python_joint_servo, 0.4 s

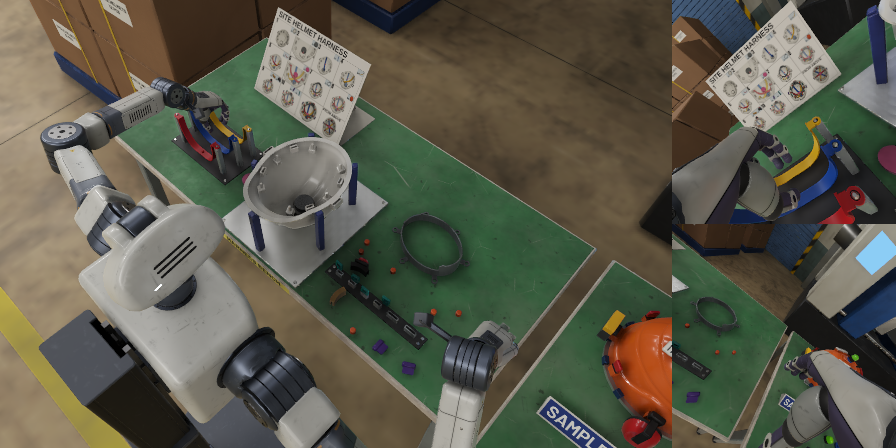R joints -2 64 39 131 73 -101 24, 389 -414 1104, 0 0 -100, 100 0 0, 96, tips 15 -12 123, 21 106 124, 4 106 125, -13 107 122, -28 104 102. L joints 34 79 -45 74 92 -39 -12, 545 602 893, 4 -1 -100, -100 -1 -4, 33, tips 15 -22 124, 24 -71 125, 6 -71 126, -10 -40 66, -21 -39 60. Torso joints 711. Base. Camera -71 -490 2113, 41 39 -83, 69 -72 0
right.servo_j([-0.033, 1.124, 0.684, 2.294, 1.281, -1.762, 0.411])
right.gripper.move(0.096)
right.move_thumb(0.015, -0.012, 0.123)
right.move_index(0.021, 0.106, 0.124)
right.move_middle(0.004, 0.106, 0.125)
right.move_ring(-0.013, 0.107, 0.122)
right.move_little(-0.028, 0.104, 0.102)
left.servo_j([0.599, 1.379, -0.791, 1.300, 1.604, -0.676, -0.204])
left.gripper.move(0.033)
left.move_thumb(0.015, -0.022, 0.124)
left.move_index(0.024, -0.071, 0.125)
left.move_middle(0.006, -0.071, 0.126)
left.move_ring(-0.010, -0.040, 0.066)
left.move_little(-0.021, -0.039, 0.060)
torso.move(0.711)
base.move(0.000, 0.000, 0.000)

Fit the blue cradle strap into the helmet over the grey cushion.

right.servo_j([-0.032, 1.125, 0.686, 2.294, 1.283, -1.764, 0.411])
left.servo_j([0.554, 1.258, -0.854, 1.116, 1.716, -0.546, -0.403])
left.move_index(0.024, -0.070, 0.125)
left.move_middle(0.006, -0.070, 0.126)
left.move_ring(-0.010, -0.041, 0.067)
